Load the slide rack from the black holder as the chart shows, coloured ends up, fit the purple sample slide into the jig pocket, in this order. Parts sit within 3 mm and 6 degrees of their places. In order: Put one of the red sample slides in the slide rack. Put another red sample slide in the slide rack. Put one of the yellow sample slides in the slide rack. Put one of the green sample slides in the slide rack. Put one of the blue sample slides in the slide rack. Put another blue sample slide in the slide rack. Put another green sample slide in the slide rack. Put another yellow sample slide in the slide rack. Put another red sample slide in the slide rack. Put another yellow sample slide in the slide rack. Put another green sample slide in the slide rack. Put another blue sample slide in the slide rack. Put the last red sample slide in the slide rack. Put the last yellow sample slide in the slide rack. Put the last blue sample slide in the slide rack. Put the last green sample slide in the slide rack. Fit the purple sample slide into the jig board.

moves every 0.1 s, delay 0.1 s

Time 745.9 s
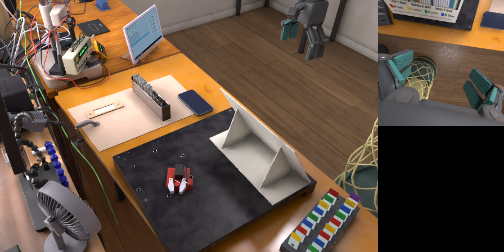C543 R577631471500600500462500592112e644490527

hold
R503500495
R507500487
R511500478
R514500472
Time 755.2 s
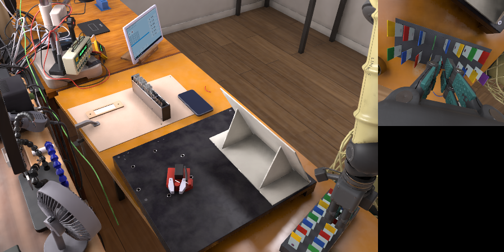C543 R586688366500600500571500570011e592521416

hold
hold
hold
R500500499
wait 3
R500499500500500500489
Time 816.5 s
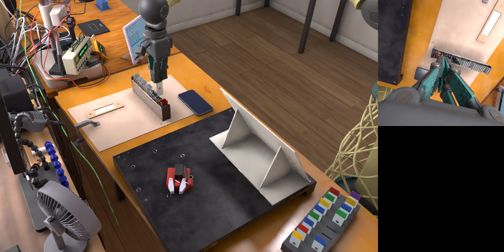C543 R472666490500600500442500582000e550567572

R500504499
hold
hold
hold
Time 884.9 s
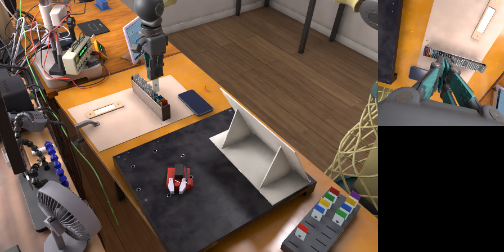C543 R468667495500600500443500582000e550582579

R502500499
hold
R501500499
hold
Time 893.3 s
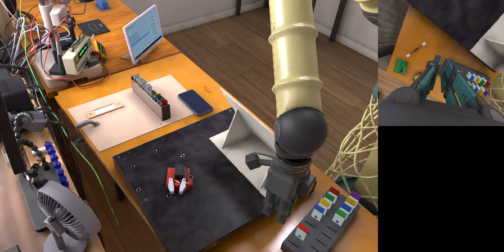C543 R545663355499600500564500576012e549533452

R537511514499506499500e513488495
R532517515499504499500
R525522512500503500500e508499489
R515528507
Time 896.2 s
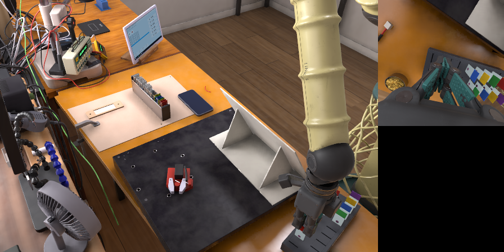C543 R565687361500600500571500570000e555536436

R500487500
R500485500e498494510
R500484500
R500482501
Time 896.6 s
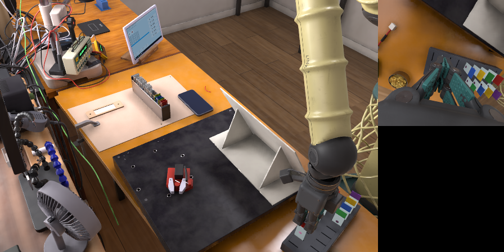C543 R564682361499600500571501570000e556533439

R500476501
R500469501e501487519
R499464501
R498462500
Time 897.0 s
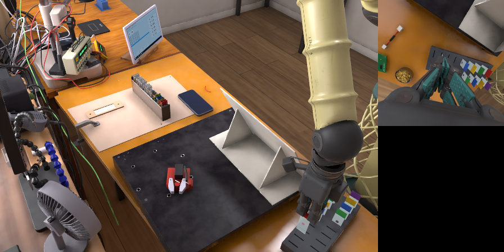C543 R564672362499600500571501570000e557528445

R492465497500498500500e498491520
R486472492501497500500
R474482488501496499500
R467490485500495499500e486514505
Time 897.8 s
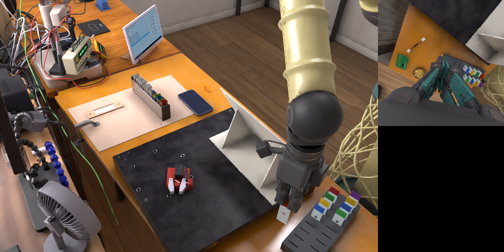C543 R546654356500600501563499577000e550530456

R465500531500490500500e483508534
R468499537500489500500
R470499541500488500500e485507543
R472499542501487501500e486507545
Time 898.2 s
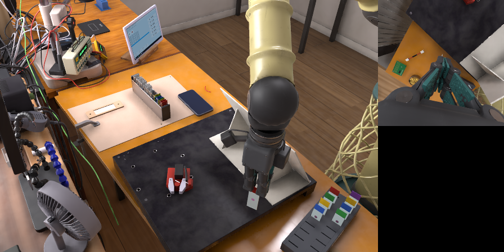C543 R531654368500600500551500586000e543534470

R474499544501486501500
R475498545501486500500e491507546
R475497545500486500500
R475498545500486500500e493510547
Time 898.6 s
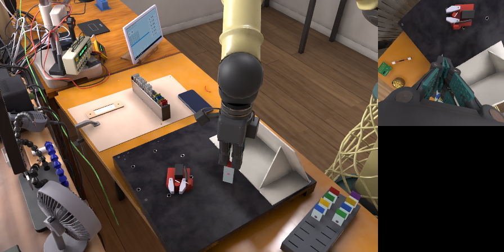C543 R519653387500600500533500595000e538537490

R475499545501486500500
R475500545501485500500e496514545
R476500544501485500500
R477499544501485500500e500515543
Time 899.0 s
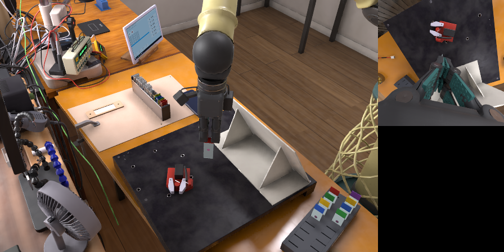C543 R508653407500600499511501599000e535542511

R477498545501485501500
R477498547501486501500e504517546
R477498548501486500500
R477499548500486500500
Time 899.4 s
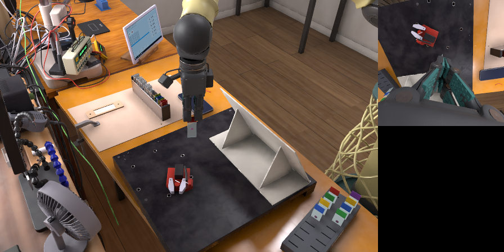C543 R498653427500600500489500599000e536549531

R478500547501486500500e507519541
R480500546501487500500
R480501546501488500500
R479500546501489501500e510522536
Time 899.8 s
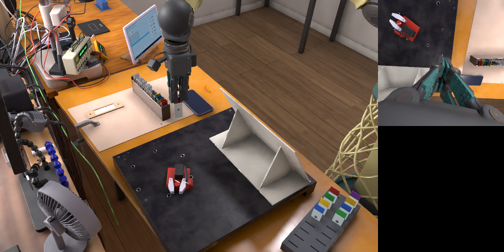C543 R488653448500600499468501595000e540558550

R479499547501489501500
R480498549501490500500
R480499549501491500500e513525533
R480501548501492500500
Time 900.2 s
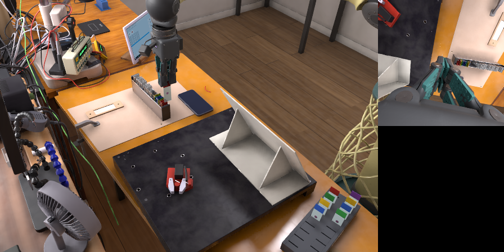C543 R479653469500600499453501588000e545568566

R480505546501493500500
R482507542501495501500
R486512533501497501500e508524517
R491516524
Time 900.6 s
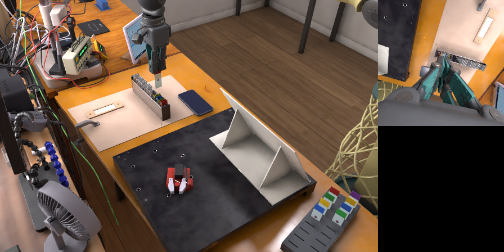C543 R471655489500600499443501582000e550579578

R495518513
R498517505
R500513501
R502509498
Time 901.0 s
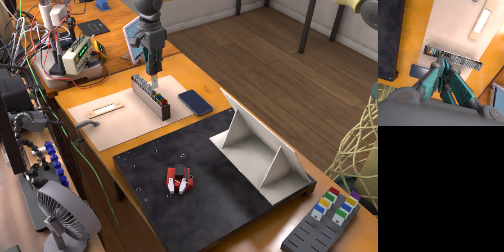C543 R468663496500600500442500582000e551585581

R503507497
R502507497
R502504498
hold
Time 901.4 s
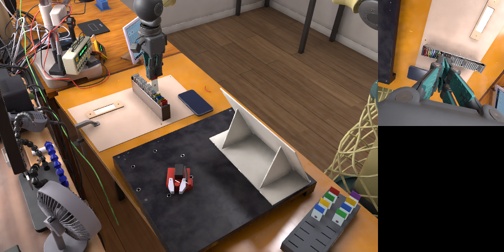C543 R468667496500600500443500582000e551585580

hold
hold
hold
hold
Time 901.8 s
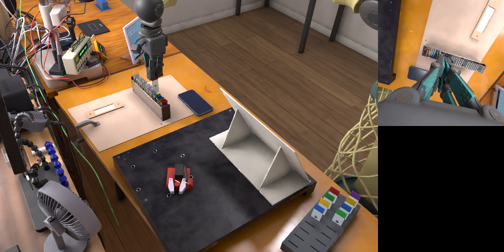C543 R468667496500600500443500582000e551585580

hold
R499502501
R499503501
R499504501
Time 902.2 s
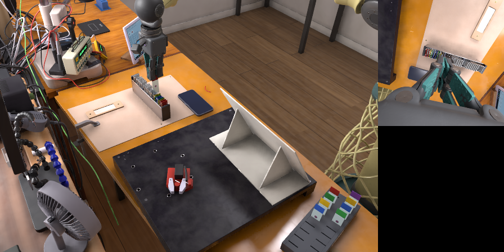C543 R468668496500600500443500582000e551585580

R500506501
R500507501
R501506500
R501505499
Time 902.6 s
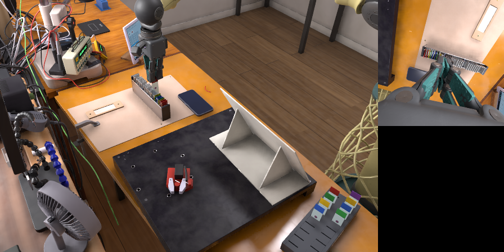C543 R468670496500600500443500582000e550586580

R502505499
R502504498
R501503498
R501502499
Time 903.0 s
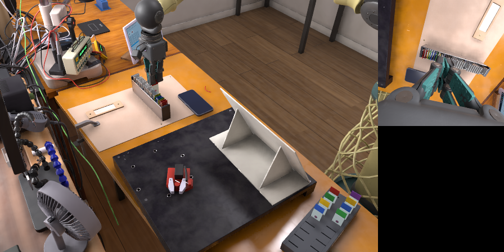C543 R468673496500600500443500582000e550586580

hold
hold
hold
hold
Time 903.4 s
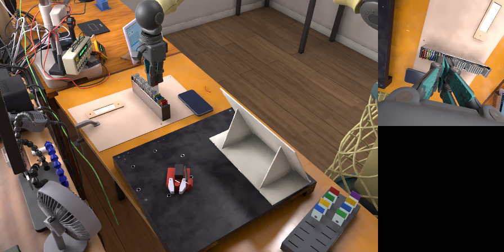C543 R468674496500600500443500582000e550586579

hold
hold
R500504500
R500508499
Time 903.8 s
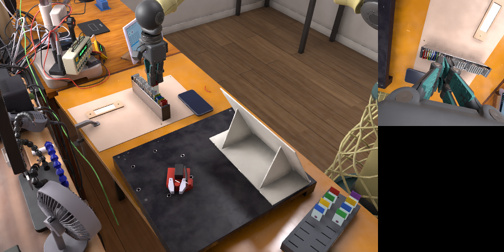C543 R468673496500600500443500582000e550586579

R501511499
R501513500
R501513501
R500513500
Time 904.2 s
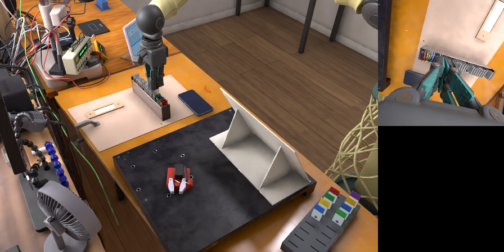C543 R468678496500600500443500582000e549586578

R500512500
R501509500
R501505500e499505501
R501503499
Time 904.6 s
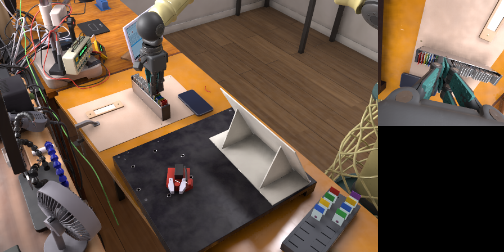C543 R468683496500600500443500582000e548586577

R501502499
hold
hold
hold
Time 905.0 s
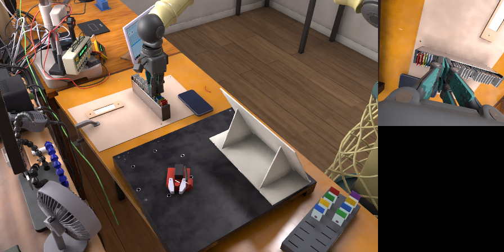C543 R468685496500600500443500582000e548587577

hold
hold
R501498498
hold
R501499499
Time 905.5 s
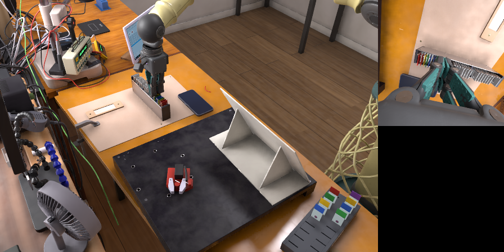C543 R468684496500600500443500582000e548587577

hold
hold
R501500500500500500514
R500500500500500500506
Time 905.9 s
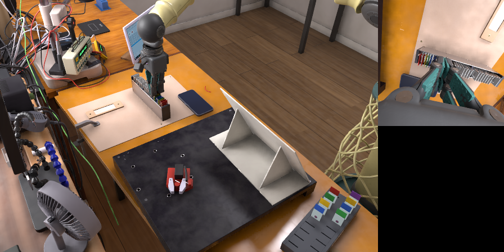C543 R468684496500600500443500582000e548587577

hold
hold
hold
hold
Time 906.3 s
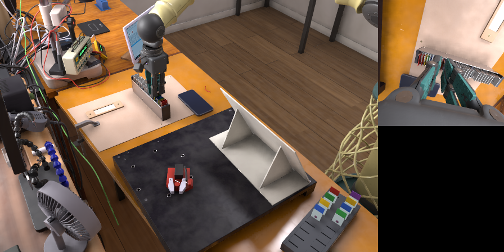C543 R468684496500600500443500582012e548587577

hold
hold
R501494499
R501489499
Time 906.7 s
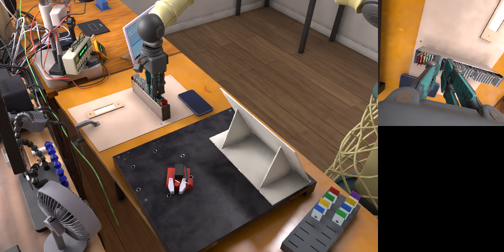C543 R468684496500600500443500582012e548587577

R502482499
R502476498
R503473494500501500500
R505472488500502500500
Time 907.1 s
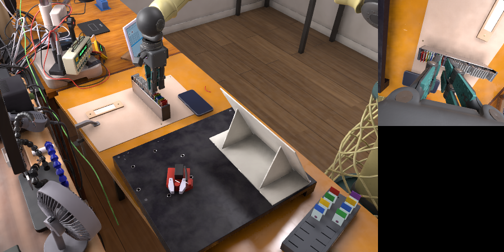C543 R468677496500600500443500582012e549586579

R510475477500503500500e497488493
R516479468501504500500
R519484458501505500500
R520487452500507500500e488476474
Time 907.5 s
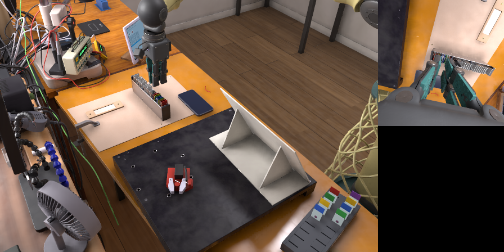C543 R472667488500600500446500584012e548580576

R521490451500508500500
R521492452500508500500
R520492454499509500500e489482472
R519494455499510499500
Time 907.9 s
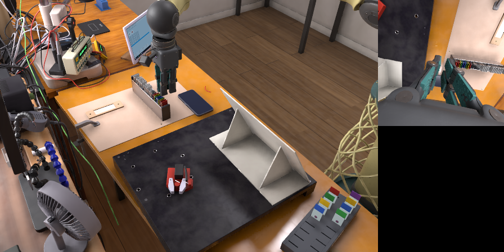C543 R480662467499600501456499590012e543567562

R518494455499510499500e489484469
R518496455499511500500
R519498456498512500500
R521496454499512500500e492484463
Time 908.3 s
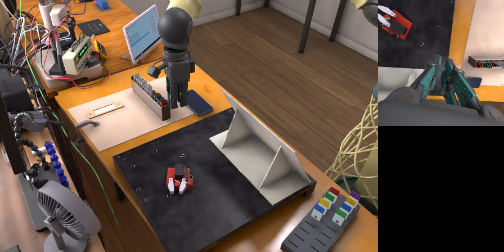C543 R489660447500600501471499596012e538559547

R523494452499512500500
R523495452499512500500
R522497454499512500500e495485458
R522500455499513500500
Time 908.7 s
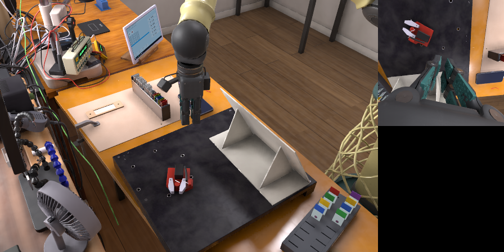C543 R498658426499600500488500599012e535550529

R522501455499513500500e498489457
R522500455499513500500
R523500455499513500500e500490456
R524501455499513500500
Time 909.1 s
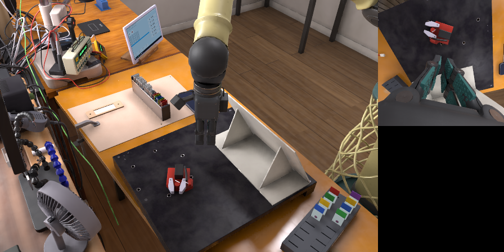C543 R508659407499600500508500600012e534544510

R525502455500513500500e503492454
R526502455500512500500
R526502454499512500500
R526502455499512500500e509495455
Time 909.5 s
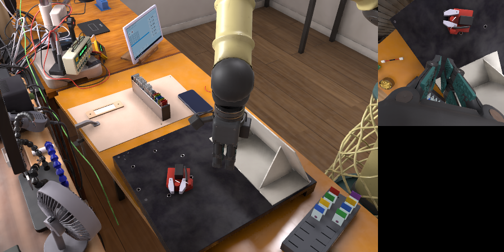C543 R519659387499600501527499596012e535540489

R528502456499512500500
R530503458499512500500e511496458
R534502465499511500500
R539503473499510500500e515492468
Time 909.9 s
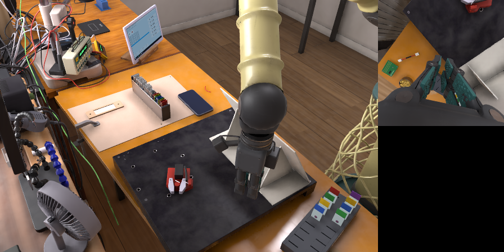C543 R531661368499600500544500590012e540538468

R542504484499510500500
R544505496500509500500
R546505508500509500500e517483490
R546505516500508499500
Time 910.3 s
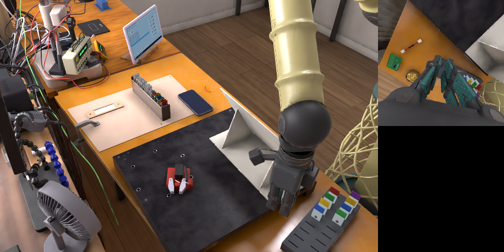C543 R548663360499600500557500582012e548532456

R543505523499508499500e517480500
R542505528500507500500
R542507528500506500500e520480498
R541511525500506499500
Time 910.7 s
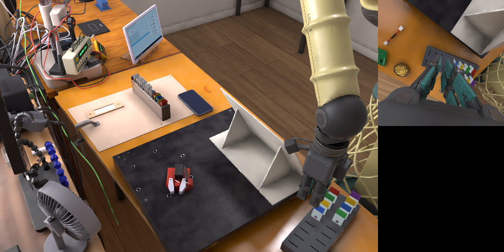C543 R568665369499600500567501575012e557523454

R532517521500504499500
R523521516501502499500e528488474
R514525510e533491464
R507526504e531497462
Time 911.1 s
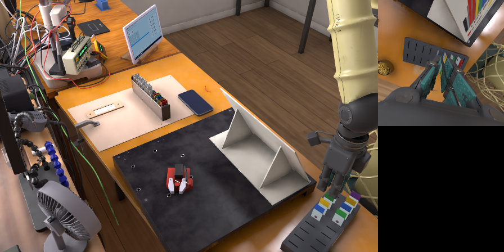C543 R582672379500600500571500570012e567517447

R502524501500500500500
R499520500e511506477
R498515501
R500511500
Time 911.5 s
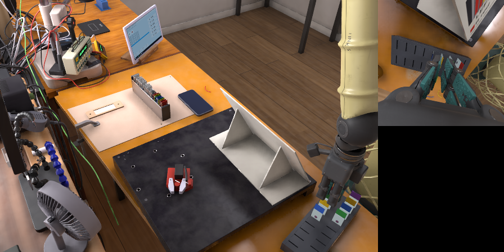C543 R584683380500600500571500570012e576518433

R500509500
R499508500
R499505500
hold
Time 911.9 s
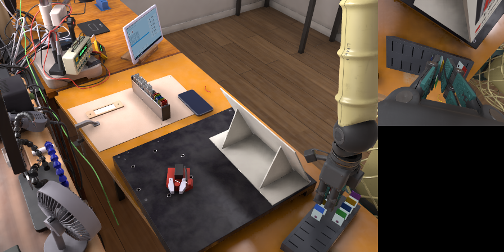C543 R583687380500600500571500570012e577520429

hold
hold
hold
R499500500
hold
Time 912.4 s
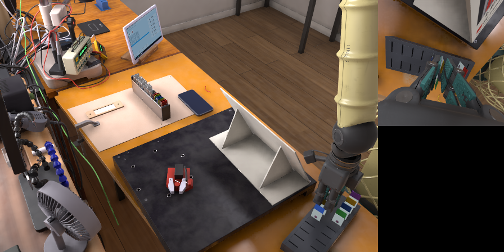C543 R583687380500600500571500570012e577520429

hold
hold
R500500500500500500488
hold
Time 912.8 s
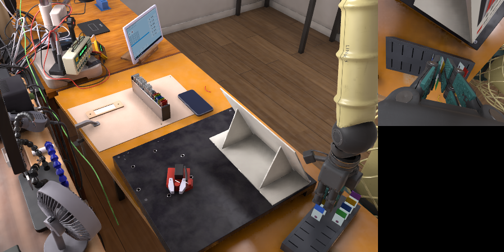C543 R583687380500600500571500570012e577520429

hold
hold
hold
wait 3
R501495500
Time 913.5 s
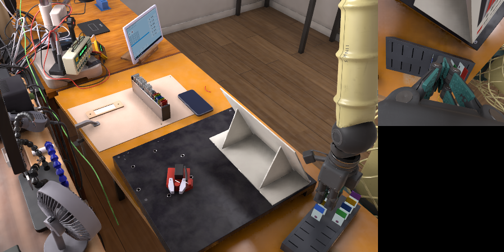C543 R583687380500600500571500570000e577520429

R501491500
R500488500
R500486500e497493514
R500484500
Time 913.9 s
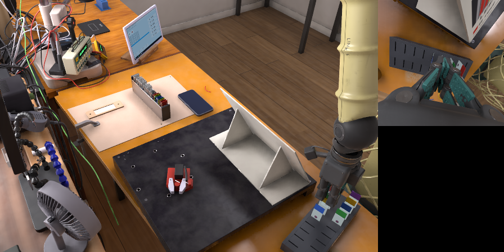C543 R583683380500600500571500570000e577518432

R499482500
R499477500e496489521
R499471500
R498465500e497485531
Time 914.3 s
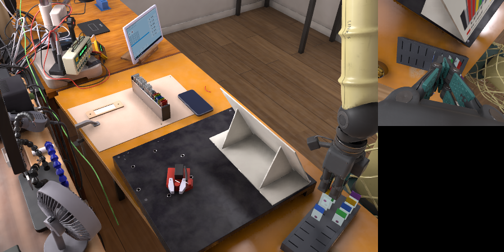C543 R583674380500600500571500570000e576514439

R498463500
R493466496500499500500e494491530
R487472490500498500500
R478481485501496500500
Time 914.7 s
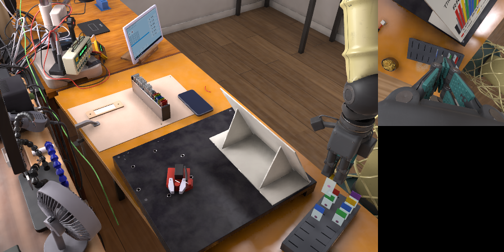C543 R580659379499600499571501571000e575508453

R471488480501495500500e480512507
R466495474500494500500
R461500471499493500500e475522495
R458502473500492500500
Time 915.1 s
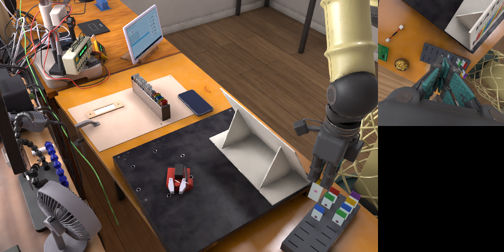C543 R567654369500600500564500576000e567513456

R455502477500492501500e476524497
R453500485499491501500
R451499495499490501500
R453498508499490501500e477517520
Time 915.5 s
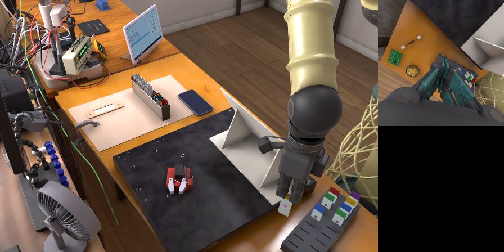C543 R547655361500600500554500584000e556523456

R456499519500490501500
R461499530500489500500
R466498537500488500500e483507540
R470497541500488501500e484507545
